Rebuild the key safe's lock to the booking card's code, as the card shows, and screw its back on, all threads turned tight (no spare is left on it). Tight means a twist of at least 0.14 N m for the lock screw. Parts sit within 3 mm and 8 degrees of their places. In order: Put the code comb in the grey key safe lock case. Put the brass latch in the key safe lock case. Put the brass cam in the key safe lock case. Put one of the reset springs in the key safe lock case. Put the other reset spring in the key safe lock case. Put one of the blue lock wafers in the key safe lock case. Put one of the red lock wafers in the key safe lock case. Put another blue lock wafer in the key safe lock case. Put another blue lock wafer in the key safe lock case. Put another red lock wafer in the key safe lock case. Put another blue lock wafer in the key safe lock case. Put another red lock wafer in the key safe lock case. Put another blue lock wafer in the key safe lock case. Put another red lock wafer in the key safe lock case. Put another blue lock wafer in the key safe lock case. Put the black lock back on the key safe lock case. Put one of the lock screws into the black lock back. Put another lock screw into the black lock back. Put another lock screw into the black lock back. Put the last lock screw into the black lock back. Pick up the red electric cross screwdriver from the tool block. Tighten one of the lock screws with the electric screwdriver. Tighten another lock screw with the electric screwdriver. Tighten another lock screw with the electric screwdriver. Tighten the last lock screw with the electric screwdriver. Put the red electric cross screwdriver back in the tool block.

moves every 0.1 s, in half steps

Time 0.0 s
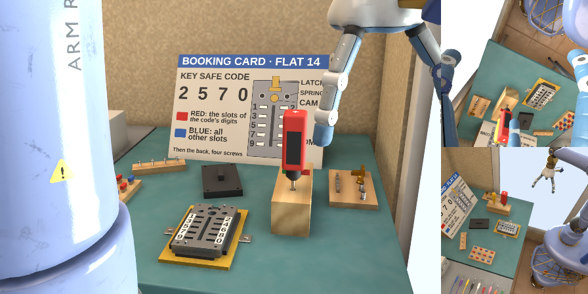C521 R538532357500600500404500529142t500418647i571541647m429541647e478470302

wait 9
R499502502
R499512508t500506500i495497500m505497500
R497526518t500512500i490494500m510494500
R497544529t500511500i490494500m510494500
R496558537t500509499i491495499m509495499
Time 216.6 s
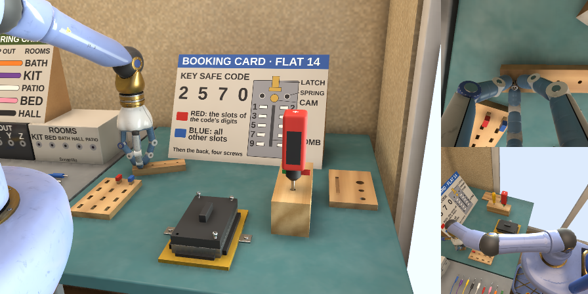C521 R443600492500600500594500467008t500488646i511506647m490506647e403502431

Rt500505498i493496496m507496496
Rt500501500i499499500m502499500
Rt500504498i495497498m505497498
Rt500507496i491495495m509495495
Rt500509496i489493493m511494493
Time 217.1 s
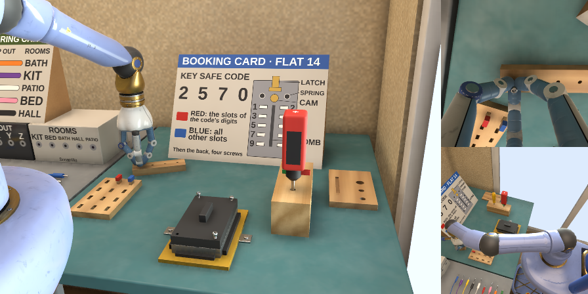C521 R443600492500600500594500467000t500491645i507504645m494504645e403502431

Ri490494494
hold
Rt500507496
Rm509494494
hold
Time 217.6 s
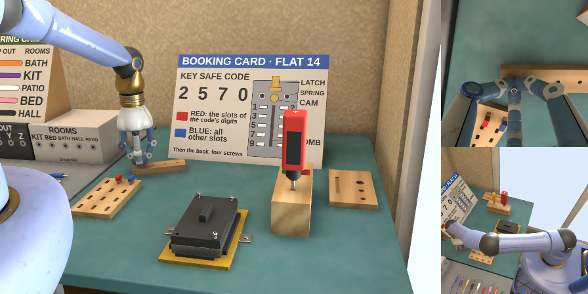C521 R443600492500600500594500467000t500491645i506504645m494504644e403502431

R500496500e494506500
R500478500
R502460496
R508454480
R517458459
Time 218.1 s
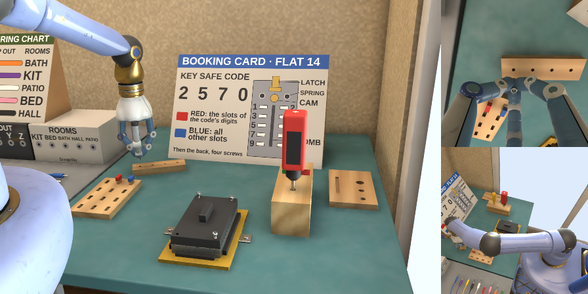C521 R444592489500600501594500467000t500491645i506504645m494503644e400497429

R524464434498498499500
R531470418498496499500
R536476407497496501500
R537480403497496501500e495450481
R538484401
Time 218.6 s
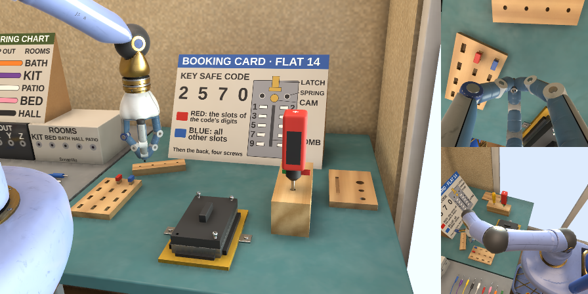C521 R452585467499600501595501470000t500491645i506504645m494503644e398482424

R537486403498498499500
R538488401496496498500
R538490401496496500500
R538492401497496501500e524468488
R538496401
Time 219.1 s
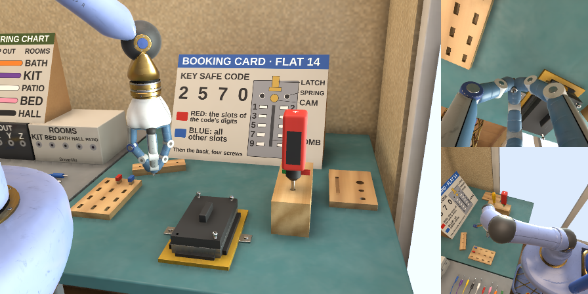C521 R461583444499600500596501472000t500491645i506504645m494503644e402470419

R538498401496498498500
R538500401496496500500
R540502402
R540506402498496499500e552484495
R536510407e551492497
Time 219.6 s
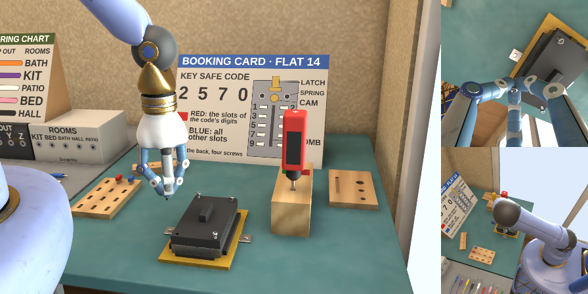C521 R471583418499600499597501475000t500491645i506504645m494503644e414463417

R530514415498498499500t500508496i492493494e552500500
R524520434497498501500
R516526455
R509524478
R503520493
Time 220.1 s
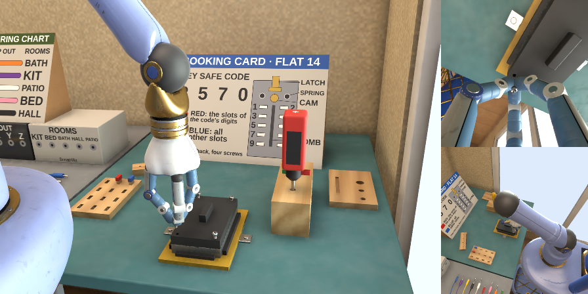C521 R476589403498600499597501477000t500491645i506503644m494503644e426465418

hold
R500504500
hold
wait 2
R499502502503500499500
R500506500505500498500i491494494m508494495
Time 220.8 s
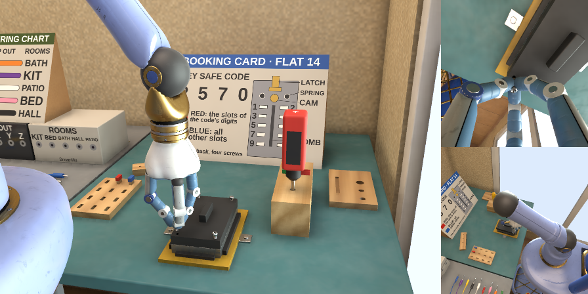C521 R476591403499600499597501477000t500491645i506503644m494503644e427466418

R501508498
R502508496
R499510497
R498510499
hold
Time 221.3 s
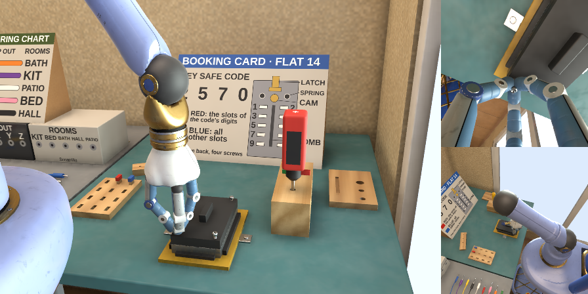C521 R476593402500600501597501477000t500491645i506503644m494503645e429467419

R500502500
hold
hold
Rt500507497i493495496m507496496
Rt500503499i497498499m503498499
Rt500499500i501500500m499500500
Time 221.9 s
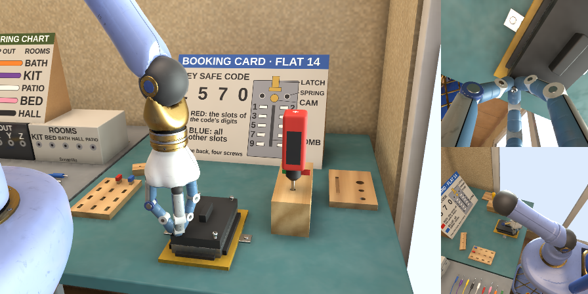C521 R476594402500600501597501477000t500491645i507504645m494503645e429467419

Ri501500500m499500500
Rt500498499i501501499m498501499
Rt500498499i502501499
Rt500496500i503502500m497502500
Ri503502500m496502500
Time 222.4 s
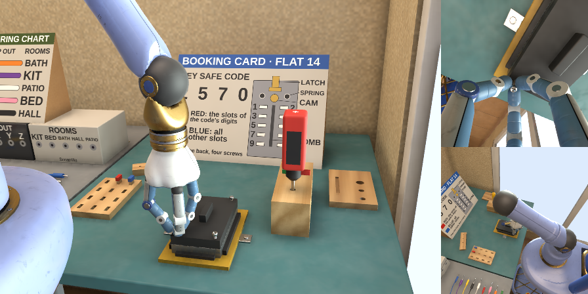C521 R476594402500600501597501477007t500487645i510505645m491505645e429467419

Rt500497501i504502501m495503501
Rt500498501i504502502m496503502
Rt500498501
Ri502502501
Rm499501500
hold
Rt500499500
R500498500t500497500i502501500m498501500
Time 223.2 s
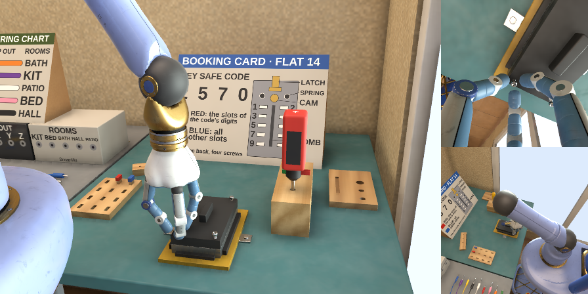C521 R476594402500600501597501477018t500483646i514509646m486508646e429467419

R500492500t500492500i507504500m493504500
R502484501t500487500i512506500m488507500
R507472503t500484500i515508500m485509500
R517458507t500484500i515508500m485509500
R534442516i510506500
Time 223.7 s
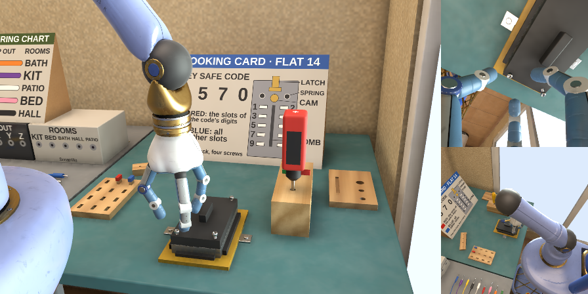C521 R479586403500600501597501477056t500463647i531518646m469518646e427463416

R553430524500498500500e490480487
R564422528m498501500e495488491
R569420532e503492493
R573418534e511494494
R575418533500498500500e519498495
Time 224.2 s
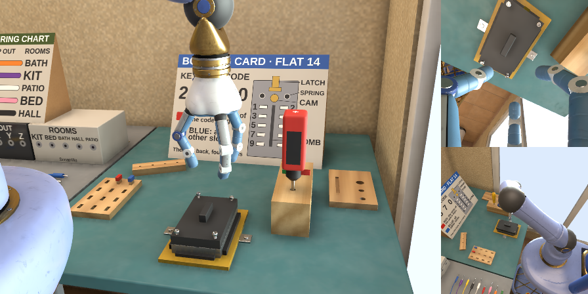C521 R494567410500600501597501478064t500460646i534520646m466520646e427459413

R575418533
R575418533
R576422535
R582428538500498500500
R587454540
